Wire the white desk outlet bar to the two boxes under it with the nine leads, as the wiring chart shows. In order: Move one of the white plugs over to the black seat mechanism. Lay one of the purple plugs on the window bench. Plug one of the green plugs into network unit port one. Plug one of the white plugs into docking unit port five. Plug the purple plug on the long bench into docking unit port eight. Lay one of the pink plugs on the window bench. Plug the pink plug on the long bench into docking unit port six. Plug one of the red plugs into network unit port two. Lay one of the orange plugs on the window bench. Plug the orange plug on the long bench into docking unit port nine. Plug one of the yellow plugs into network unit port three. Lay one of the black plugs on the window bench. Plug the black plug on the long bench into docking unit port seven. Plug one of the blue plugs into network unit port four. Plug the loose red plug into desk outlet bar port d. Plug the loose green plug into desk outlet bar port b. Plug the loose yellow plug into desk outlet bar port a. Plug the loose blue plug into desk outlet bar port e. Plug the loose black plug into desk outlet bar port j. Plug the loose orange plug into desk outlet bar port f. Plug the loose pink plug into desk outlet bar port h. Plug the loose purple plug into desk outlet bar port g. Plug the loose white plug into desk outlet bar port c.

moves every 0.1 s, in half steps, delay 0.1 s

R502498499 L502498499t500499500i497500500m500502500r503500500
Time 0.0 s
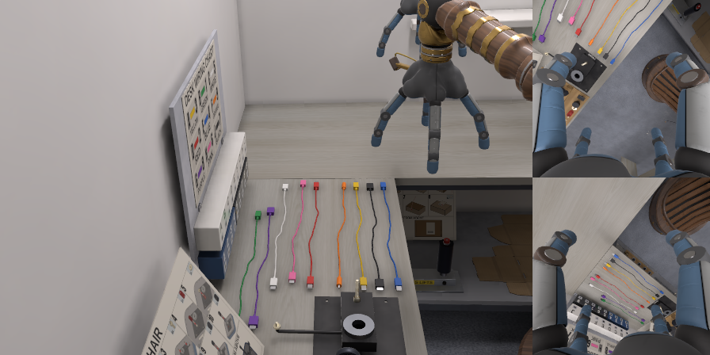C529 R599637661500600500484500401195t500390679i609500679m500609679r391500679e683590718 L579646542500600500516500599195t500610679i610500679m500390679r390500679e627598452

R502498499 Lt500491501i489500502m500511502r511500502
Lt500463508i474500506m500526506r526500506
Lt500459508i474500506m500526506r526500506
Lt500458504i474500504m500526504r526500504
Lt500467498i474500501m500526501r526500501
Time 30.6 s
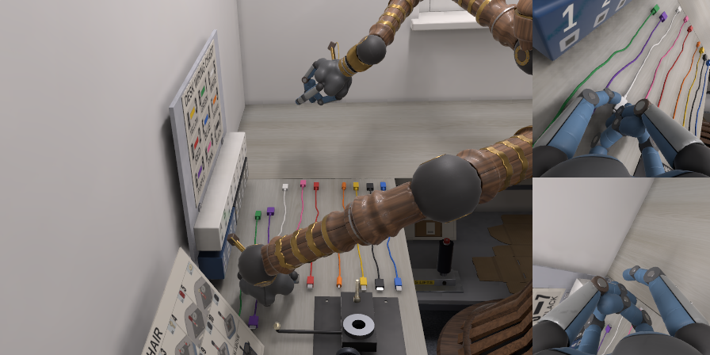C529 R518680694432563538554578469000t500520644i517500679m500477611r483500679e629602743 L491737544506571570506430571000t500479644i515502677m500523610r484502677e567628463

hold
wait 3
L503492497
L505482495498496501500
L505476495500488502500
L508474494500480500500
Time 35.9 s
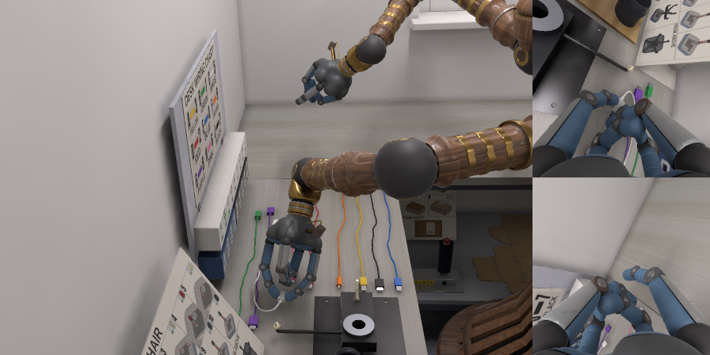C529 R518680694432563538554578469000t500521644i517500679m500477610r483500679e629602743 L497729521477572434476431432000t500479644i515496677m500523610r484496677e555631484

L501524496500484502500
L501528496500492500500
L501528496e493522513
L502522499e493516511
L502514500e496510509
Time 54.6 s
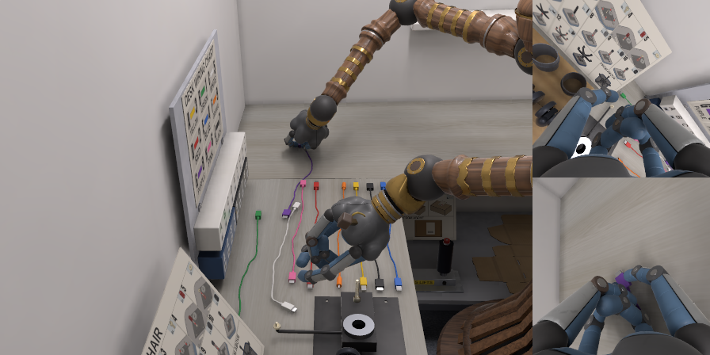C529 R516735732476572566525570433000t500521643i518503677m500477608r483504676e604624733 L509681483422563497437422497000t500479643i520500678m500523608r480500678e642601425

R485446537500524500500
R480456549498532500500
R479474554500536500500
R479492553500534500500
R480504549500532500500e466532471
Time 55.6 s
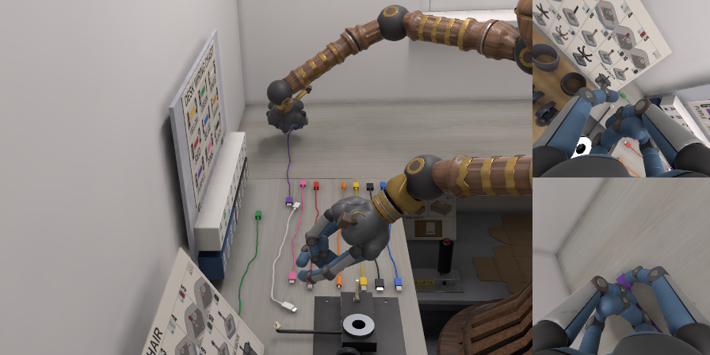C529 R507732754512572568488569429000t500521644i518504677m500476608r483505676e592636723 L509681483422563497437422497000t500479643i520500678m500524608r480500678e642601424

R499528504
R502520500
R502510500
hold
R502504500
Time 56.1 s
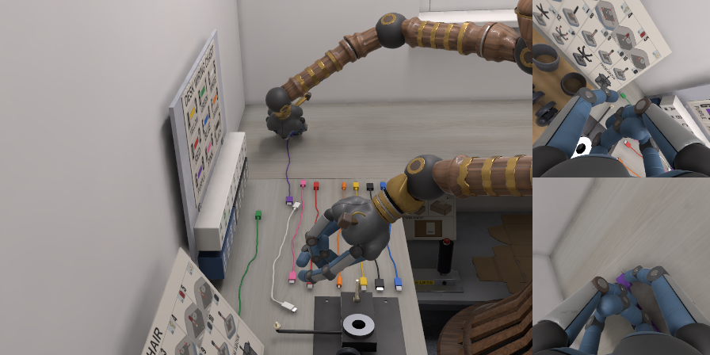C529 R507736755511572569488570429000t500521643i518503677m500477608r483504676e592639722 L510681483422563497437422497000t500479644i520500678m500524607r480500678e642601424

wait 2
Ri507500500r494500499
Ri511500500r489500500
Ri511500500r489500500
Ri512501500r489501499
Ri508502501r489502500
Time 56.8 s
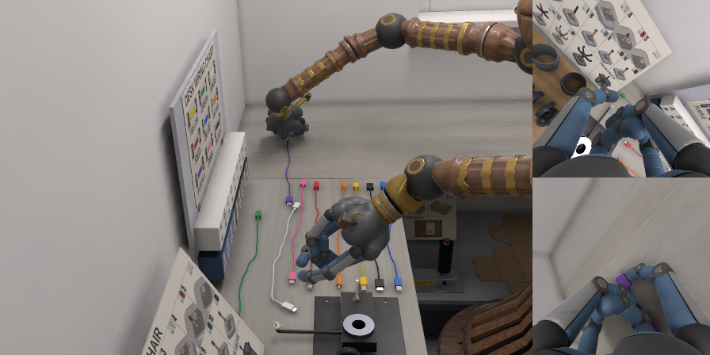C529 R507737755511572569488570429000t500521642i527502676m500477609r475503675e592639722 L509681483422563497437422497000t500479643i520500678m500524607r480500678e642601424

Ri502503502r493502501
Ri491504501r499502503
Ri489504501r511501501
Ri489505500r511501501
Ri488504499r511501500
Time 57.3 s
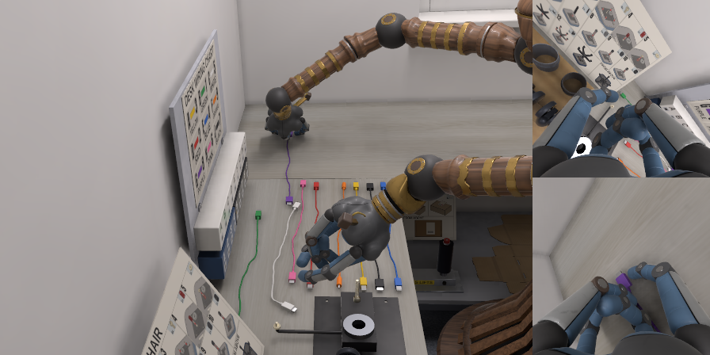C529 R507736755511572569488570429000t500521643i523503677m500477608r473504676e592639722 L510681483422563497437422497000t500479643i520500678m500524607r480500678e642601424

Ri492504499r511500499
Ri498504498r507500498
L502498499
R502494499i511500500r489501500 L506498483500502500500
R502478492i511499500r489501500e495484497 L511496464500506500500
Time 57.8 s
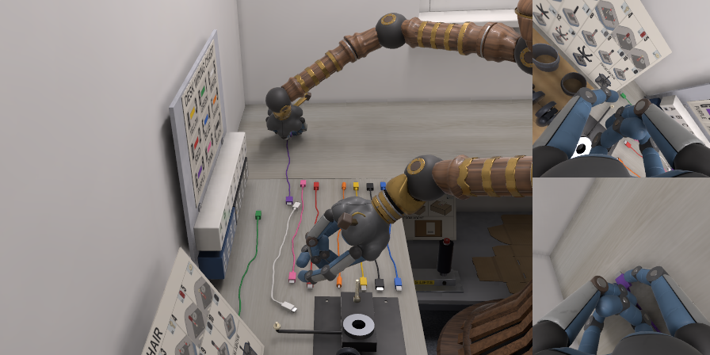C529 R507736755511572569488570429000t500521644i518503676m500476607r481503676e592639722 L510681482422563497437422498000t500479643i520500678m500524607r480500678e643601424

R502478492i511498499r489501499 L511496470
R503486497i501498501r499498500 L507496487
Ri496498502r505497502
Ri493498501r508497501
Ri495499501r505498502
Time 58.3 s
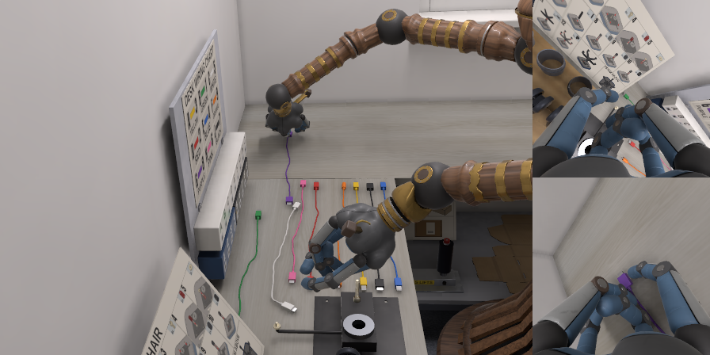C529 R507733754511572569488570429000t500521643i525501678m500477608r475501678e592636722 L511681477422563499437422499000t500479642i520500678m500524607r480500678e647599424

hold
R502494499 L506498493
R502480492500498500500 L509498473500504500500
R501466488 L513496456500508500500
R499460485500498500500 L517496448500510500500
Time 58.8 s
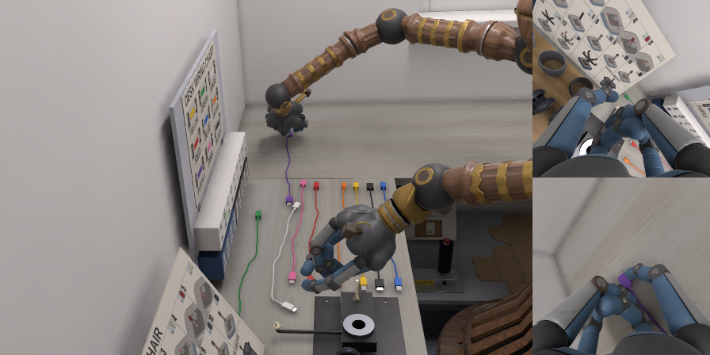C529 R507731752511572569489570429000t500521644i522500678m500476607r477500679e592634722 L511681474422563500437422500000t500479643i520500678m500524607r480500678e652596425

R497456477500496500500 L514496450500510502500
R497444454500494500500e491462487 L511498453500508500500
R495440429502490499500 L510498459500506500500
R493454410502488499500 L507498479
R495476402502488499500e480482471
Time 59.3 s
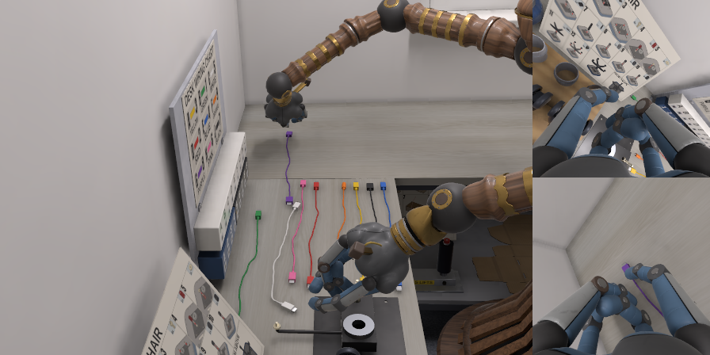C529 R505717739506571570494571429000t500521643i522500678m500476608r477500679e591624720 L514680461422563506437422505000t500479643i520500678m500524607r480500678e658588429

R493490402502486500500e472492464
R495498402502486500500e470498462
R497502404502488499500e471504460
R495500404502488499500e470502456
R495500404502486500500e472500456 L504498501
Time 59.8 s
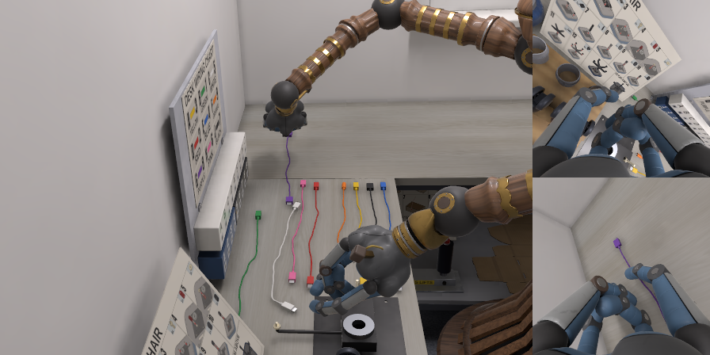C529 R503715712497569572503572431000t500521644i522500678m500476607r477500679e584621710 L514680461422563506437422505000t500479643i520500678m500524607r480500678e658588428

R495500404502486500500e472502454
R497500404502486500500
R495500404502486500500
R495500404502486500500e470510445
R495498404502488500500e471508441
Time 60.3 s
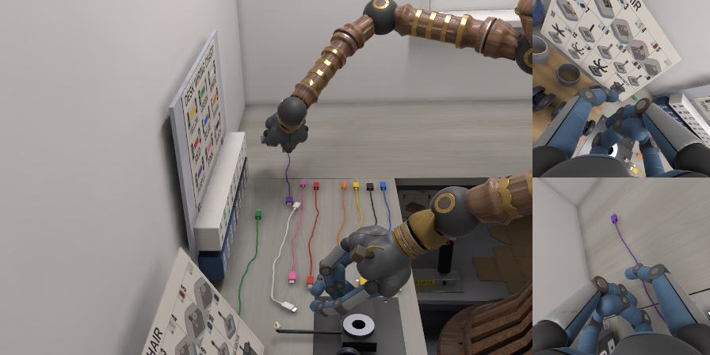C529 R500715685487567573512574434000t500521643i522500678m500476608r477500679e577622698 L514680461422563506437422505000t500479643i520500678m500524607r480500678e658588428

R497498404502488500500e473506440
R497500404500486500500e474506438
R495498404502486500500
R495498404502486500500
R495498404502486500500
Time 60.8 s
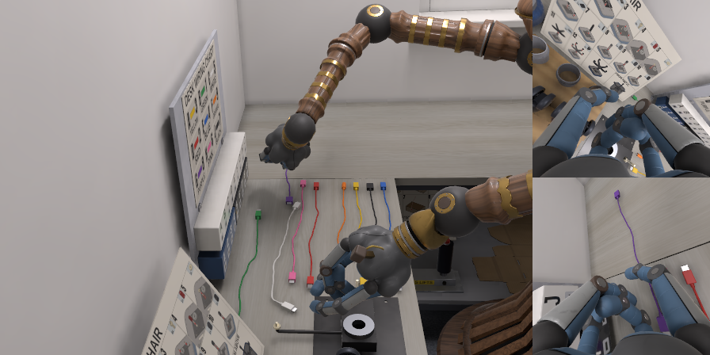C529 R498715658478566572520575437000t500521643i522500678m500476607r477500679e570624681 L515680461422563506437422505000t500479643i520500678m500524607r480500678e658588428

R494498406501486502500e482508432
R496500406501486502500e483510428
R497500404502486500500e485514426
R495502404502486500500e487516425
R489508409501486502500e490516423
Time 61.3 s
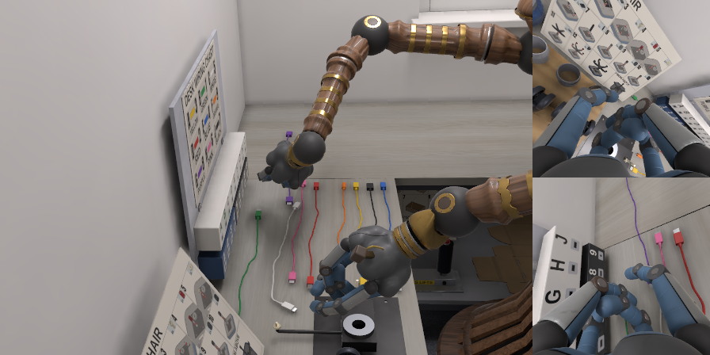C529 R496715631468564570527577442000t500521643i522500678m500476608r477500679e566627662 L514680461422563506437422505000t500479643i520500678m500524607r480500678e658588428

R480522421501488502500
R472536438501490502500
R466548463500492502500
R466548486
R475536500
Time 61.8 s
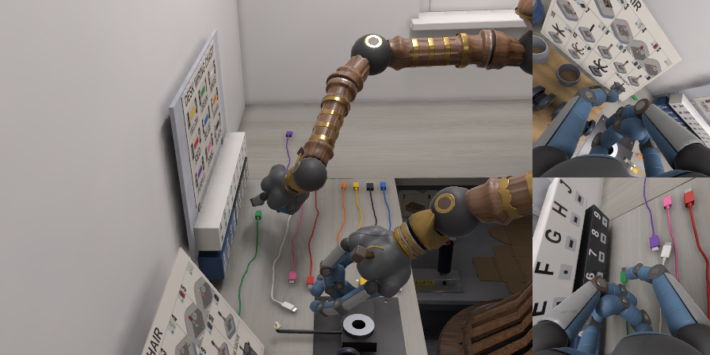C529 R488724614462563568531578446000t500521642i522500678m500476608r477500679e564637647 L514681461422563506437422505000t500478643i520500678m500524607r480500678e658588428

R489520503
R497506503
hold
hold
hold
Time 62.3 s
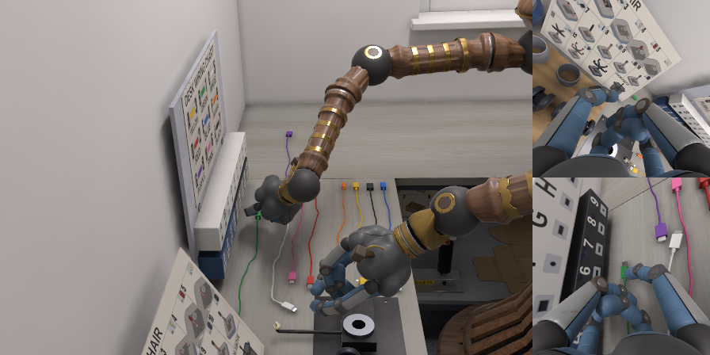C529 R485729614461563567531578445000t500521644i522500678m500476607r477500679e564639646 L515680461422563506437422505000t500479642i520500678m500524607r480500678e658588428

hold
hold
R501498502
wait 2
R498506510500502500500
R494514517500504500500
R489522526500506500500
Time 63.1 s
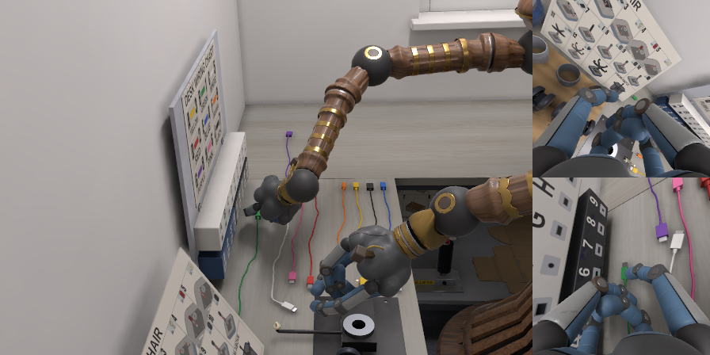C529 R484730616462563568531578445000t500521643i522500678m500476607r477500679e564641646 L515680461422563506437422505000t500479644i520500678m500524606r480500678e658588428

R487526530500506500500e500524490
R490530522500506500500e502526484
R498528510e502524484
R501520502
R502512500
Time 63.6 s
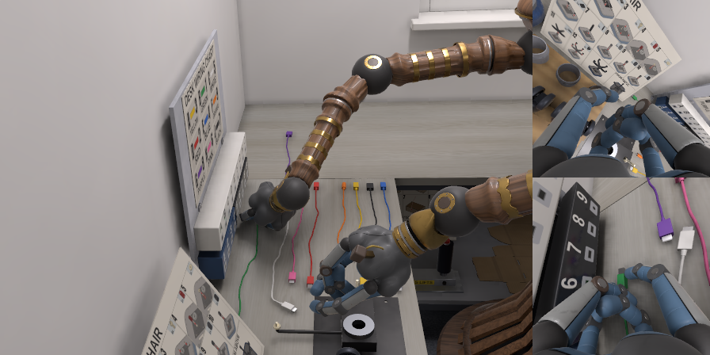C529 R482737620465563570528578444000t500521642i522498678m500476607r478498678e565646644 L515680461422563506437422505000t500479642i520500678m500524607r480500678e658588429

R501510502i501503501r500504501
Ri501506502r499507501
Ri502509502r499510501
R503508503i502512503r497513502
Ri503515502r496515502
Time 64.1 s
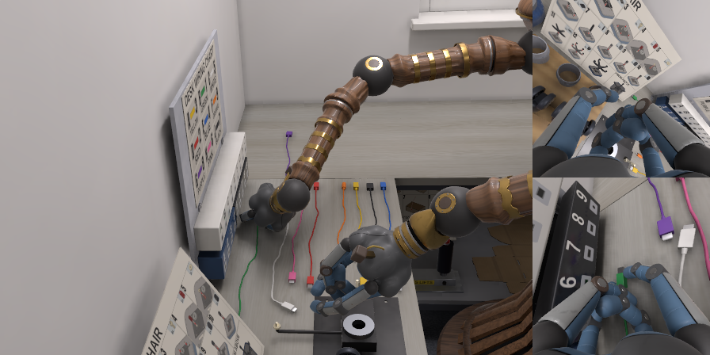C529 R481737620465562570528578444000t500521644i521498679m500476607r479498679e565646644 L515680461422563506437422505000t500479644i520500678m500524606r480500678e658589428

Ri494512500r506513500
Ri478505487r521504488
Rr522504486
Ri485504490r515504490
Ri487507492r513507492
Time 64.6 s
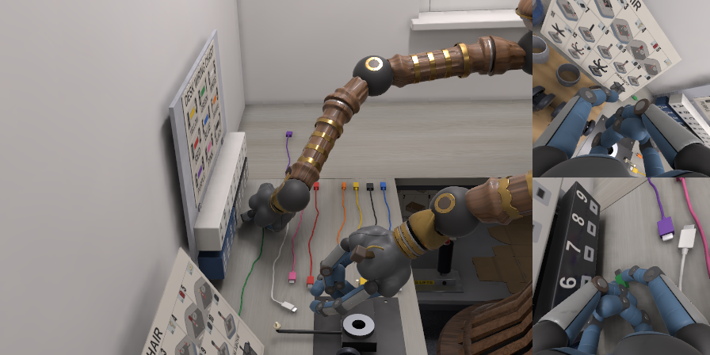C529 R481738620465562570528578444000t500522643i515498677m500476607r485499676e565646644 L515680461422563506437422505000t500478643i520500678m500524607r480500678e658589429

Rr512507493
hold
Ri488507493
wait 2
R508494500
R515482497499502498500
R533478490498510500500
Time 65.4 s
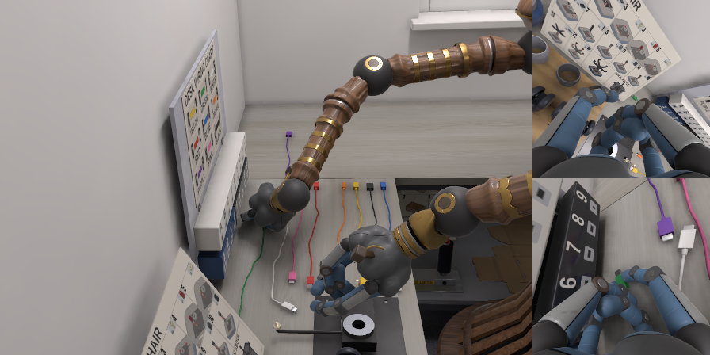C529 R482737620465563570528578444000t500522642i515502677m500477607r484503676e565645645 L514681461422563506437422505000t500479642i520500678m500524607r480500678e658588429

R547482483500518500500i487501492
R536500486500514500500i485500490r512499493
R515516496500506500500i483501489
R503514503
Ri484501490r513499493
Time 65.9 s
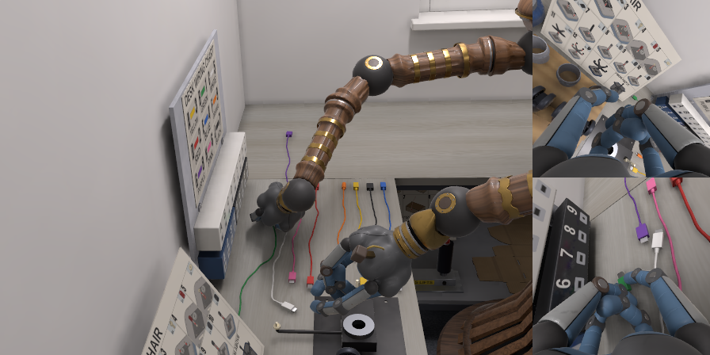C529 R489736617472563572523578441000t500522642i515504676m500477608r484504676e565646643 L515680461422563506437422505000t500478643i520500678m500524606r480500678e658588429

R501502502
hold
hold
Ri505500499r493500500
Ri511500500r489500500
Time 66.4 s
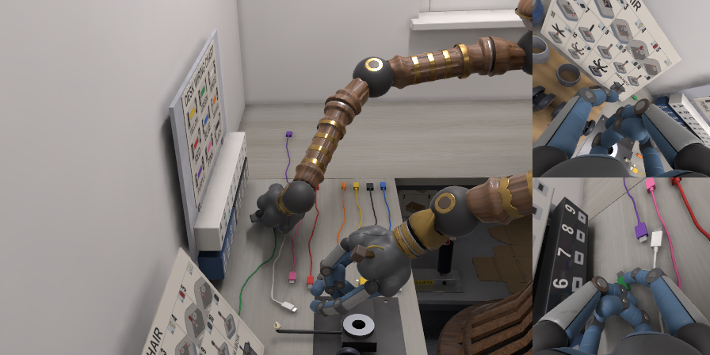C529 R489737617472563572523578441000t500522642i515504676m500477607r483504676e565647642 L515680461422563506437422505000t500478642i520500678m500524607r480500678e658588429

Rr489500500
Ri511501500r488501500
Ri511502500r493502501
Ri508502500r499503502
hold
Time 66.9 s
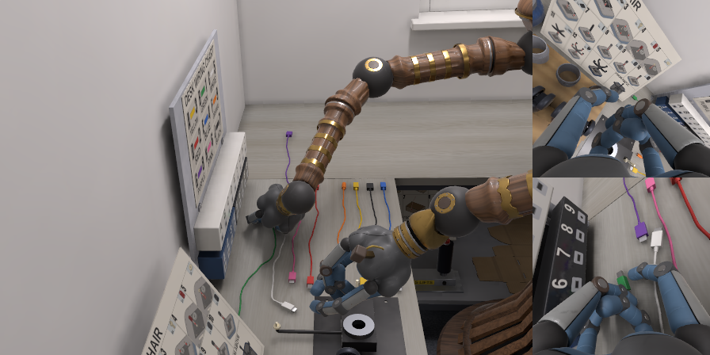C529 R489737617472563572523578441000t500522643i529504674m500476607r472503675e565647643 L515680461422563506437422505000t500478643i520500678m500524606r480500678e658588429

Ri491500501r509501501
Ri489499501r511501500
Ri489499501r511502500
Ri489500500r511503498
Ri490501498r507505497
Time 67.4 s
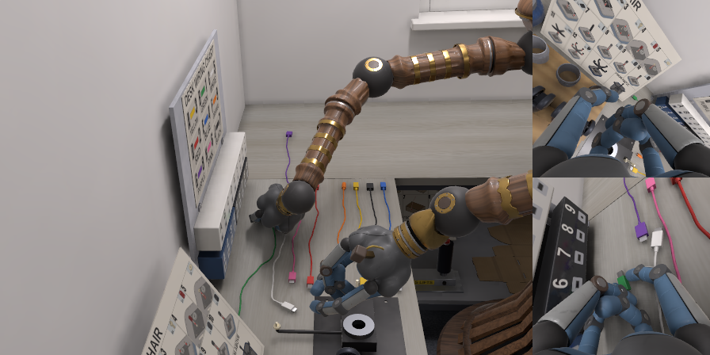C529 R489737617472563572523578441000t500521644i519503676m500476606r484503676e565647643 L514680461422563506437422505000t500478641i520500678m500524607r480500678e658588429

Ri494502497r501506496
Ri500503496r492507499
R504498501i509504499r489506499
R503484495498502500500i511504500r489505500
R505470487498504500500i509500501r487503502e500486484
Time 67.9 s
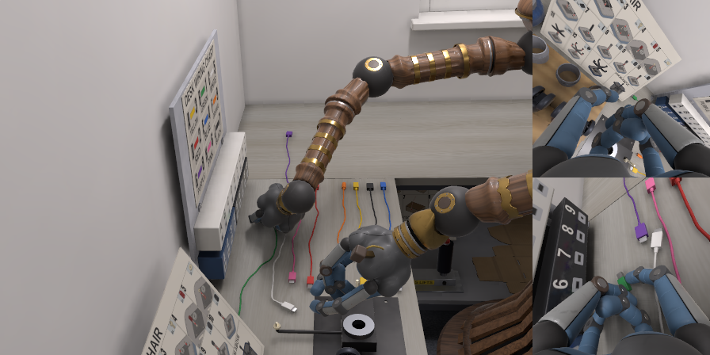C529 R490735617472563572523577441000t500522643i523507675m500476607r477509674e565646643 L514680461422563506437422505000t500478643i520500678m500524606r480500678e658588429

R505474489i500497501r496497503e500484482
Ri495495502r506493502e501496488
Ri492495502r511493501
Ri495497502r508495501
R503494495498502500500i498498502r504497502
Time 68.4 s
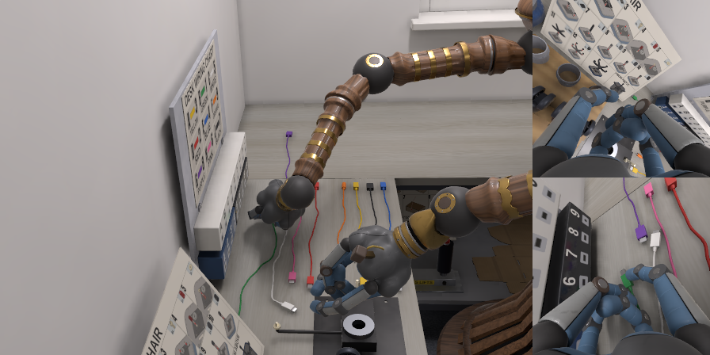C529 R490732615473564572522577440000t500522642i520501678m500477607r479502677e565644641 L514680461422563506437422505000t500478641i520500678m500524606r480500678e658588428

R509482471494508499500
R513472454492512498500
R513478456492512498500
R509488471494508499500
R507494489
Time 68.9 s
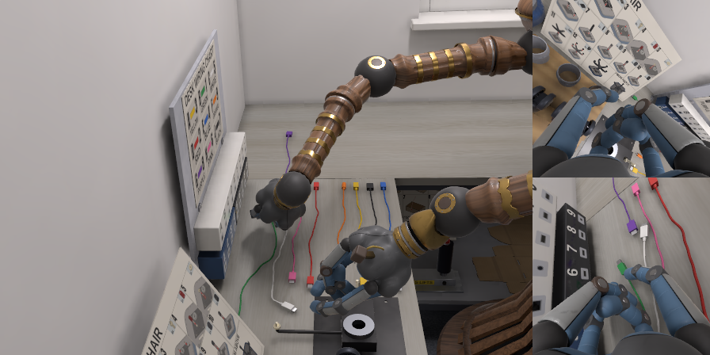C529 R492728606480568571518573434000t500522643i520500679m500476607r480500679e565644635 L515681461422563506437422505000t500478643i520500678m500524606r480500678e658588428

hold
R501498502
hold
hold
hold
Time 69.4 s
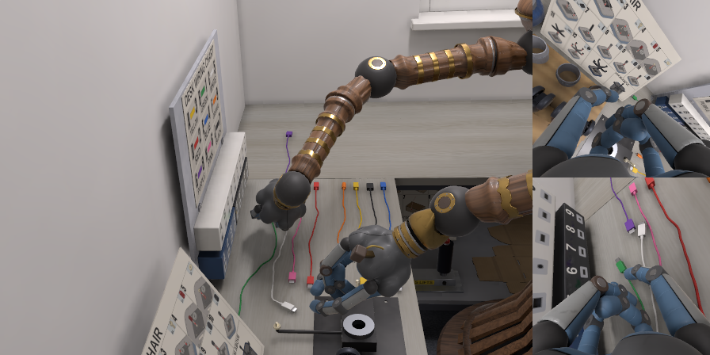C529 R492728605480568570518573434000t500522642i520500679m500476607r480500679e565644634 L514680461422563506437422505000t500478641i520500678m500524606r480500678e658588428

hold
R500512510500504500500
R496528517500508500500
R496536517500506500500
R499534514500504500500
R501524515e503516488
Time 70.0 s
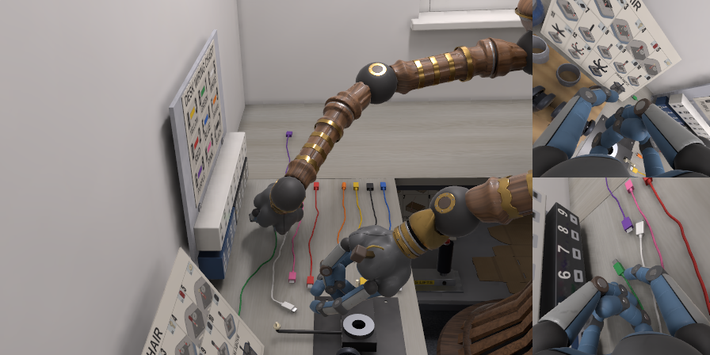C529 R491734608484568571516573434000t500522643i520500679m500476606r480500679e566649633 L514680461422563506437422505000t500478643i520500678m500524606r480500678e658588428

R501518513
R500514508
R503520505i500502500r498502500
R501520504i501506501r496506502
Ri503511502r494511503
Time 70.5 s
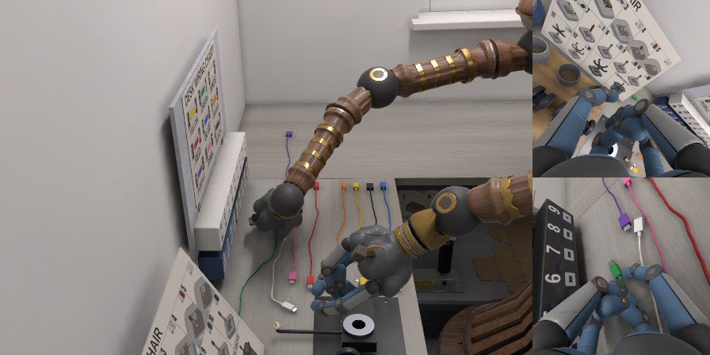C529 R491738610484568572515574434000t500522642i518494678m500476607r482495677e566651632 L515680461422563506437422505000t500478641i520500678m500524606r480500678e658589428

Ri504517503r492517504
Ri506518504r489518506
Ri508518505r488518506
hold
Ri486503495r513502496
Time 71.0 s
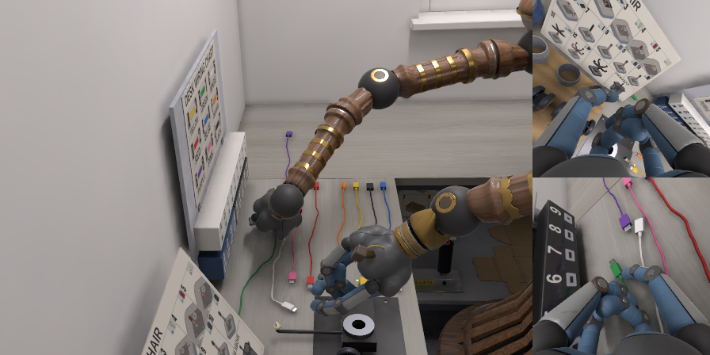C529 R491737610484567572514574434000t500522641i518497679m500477607r483498678e567651631 L515680461422563506437422505000t500478643i520500678m500524606r480500678e658589428

Ri478503486r522503486
hold
R505512505i484506489
Rr516506489
hold
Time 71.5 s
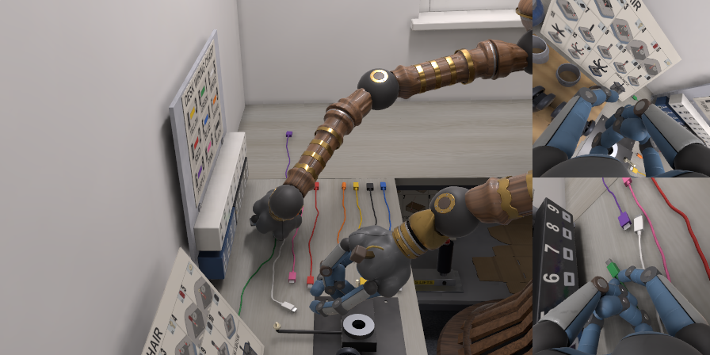C529 R491738610484568572515574434000t500522642i511494675m500476606r489495675e566651632 L515680461422563506437422505000t500478641i520500678m500524606r480500678e658589428

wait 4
R503510505
R502506507
R503500511
R503496513
R501492515i484503490r517503489
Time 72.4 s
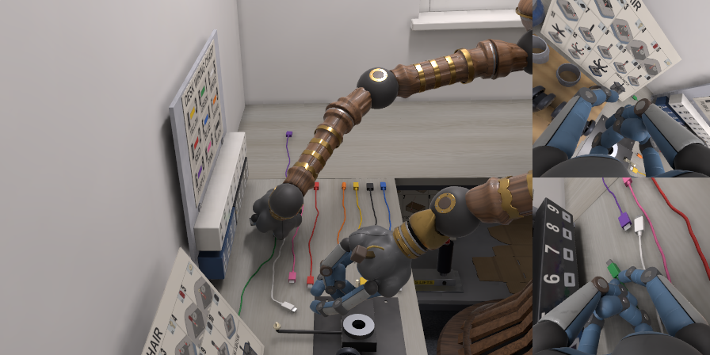C529 R491738611484568572515573434000t500522641i511497675m500477607r489497675e566650634 L514681461422563506437422505000t500478641i520500678m500524606r480500678e658589428

R501488513i483501489
R502486509i482500488r517499489
R503486505500496500500i481500487r518500488
R502484499500490500500r519500487
R504480493500486500500i480501486
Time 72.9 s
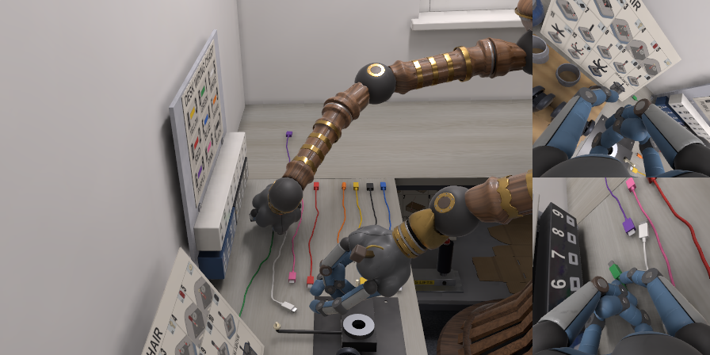C529 R490735613482568571517573434000t500522643i511499676m500476606r489499675e565647638 L514680461422563506437422505000t500478643i520500678m500524606r480500678e658588428

R507474487500480500500
R508470485500474500500e497460522
R508468477500470500500
R508466469500468500500
R507470456500464500500
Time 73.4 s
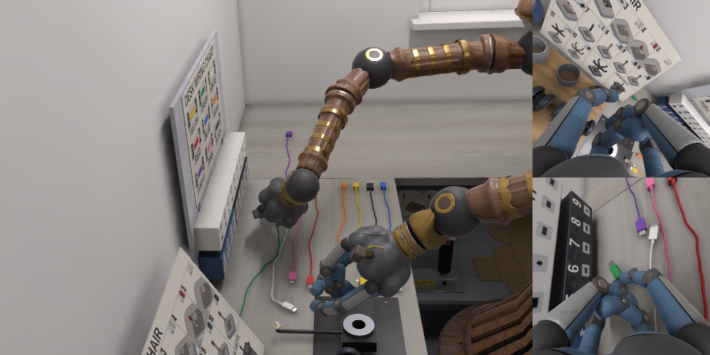C529 R491728607466568565531573440000t500522642i511500676m500476607r489500675e564637644 L515680461422563506437422505000t500478641i520500678m500524606r480500678e658588429

R505476446500464500500
R506484440498466500500
R504488439500468500500e502484484
R503492439500470502500e502484476
R503494437500472502500e503492480
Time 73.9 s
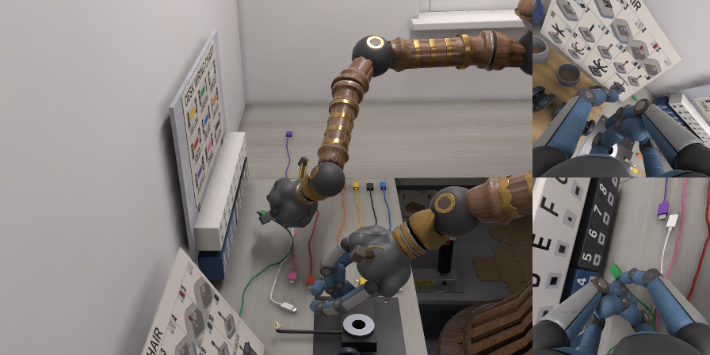C529 R491723591447568551549574453000t500522642i511500676m500477607r489500675e565631642 L514680461422563506437422505000t500478643i520500678m500524606r480500678e658588429

R503494439500472500500e502496482
R503494439500472500500
R503492439500470502500
R504494439498470501500
R502492441498472501500
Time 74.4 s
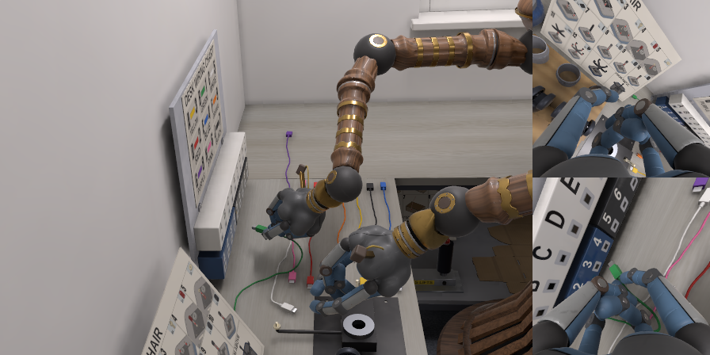C529 R491722573435567535559574469000t500522642i511500676m500476606r489500675e565629638 L514680461422563506437422505000t500478641i520500678m500524606r480500678e658589428

R502492441500472502500e502496482
R502494441500472502500e503494480
R502494441500472500500e502498482
R499496444500472500500e502500484
R494498449498474501500
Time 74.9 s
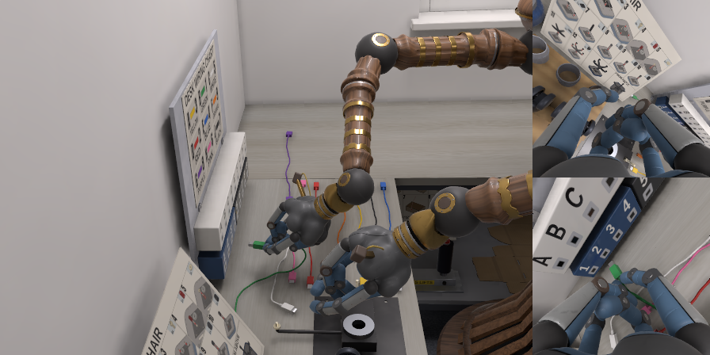C529 R490720554427567516565574487000t500522643i511500676m500476606r489500675e566627634 L515680461422563506437422505000t500478643i520500678m500524606r480500678e658588428

R485504459498478501500
R478510474500484502500
R474514488
R471516499498498500500
R472514504498498500500
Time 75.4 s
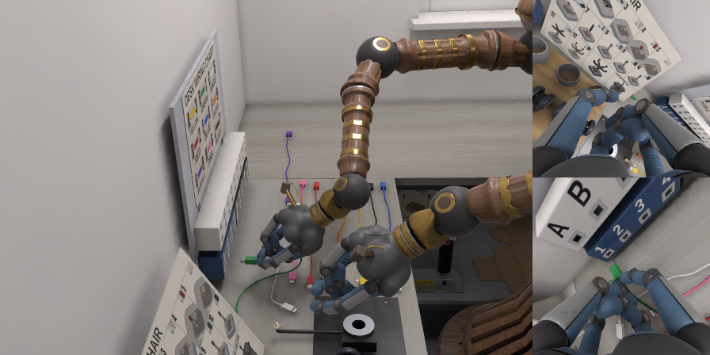C529 R484723546425566507566575494000t500522642i511500676m500476606r489500675e566631632 L514680461422563506437422505000t500478641i520500678m500524606r480500678e658588428

R476512506
R485508504
R491504502
R498500501
hold
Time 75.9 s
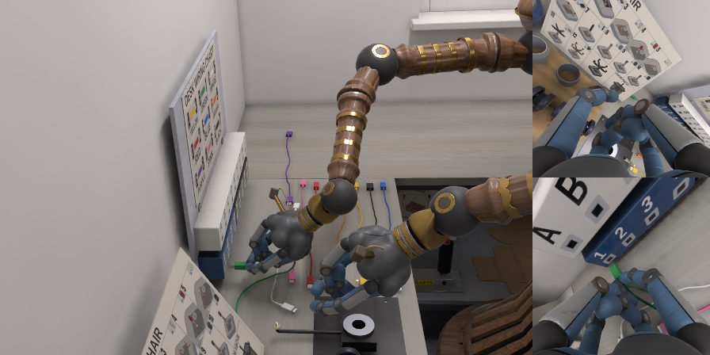C529 R479726547426567506566575495000t500522641i511500676m500476607r489500675e566634631 L514680461422563506437422505000t500478643i520500678m500524606r480500678e658588428

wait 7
R502498500
hold
hold
hold
R494498501502502499500
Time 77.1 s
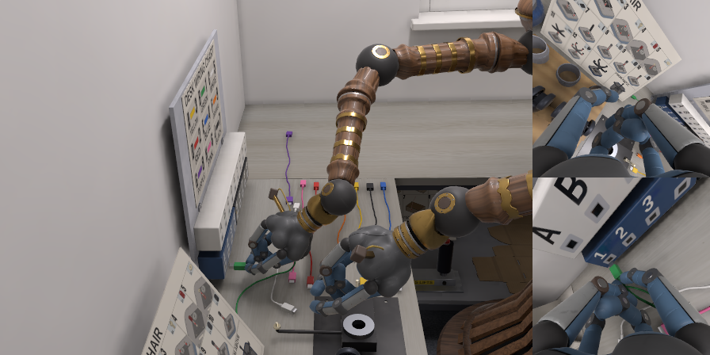C529 R479726547426566506566575495000t500522642i511500676m500476606r489500675e566634631 L514680461422563506437422505000t500478643i520500678m500524605r480500678e658588428

R485500501507502498500
R485500501
R487496501e504500484
R491494504e502498490
R493494502
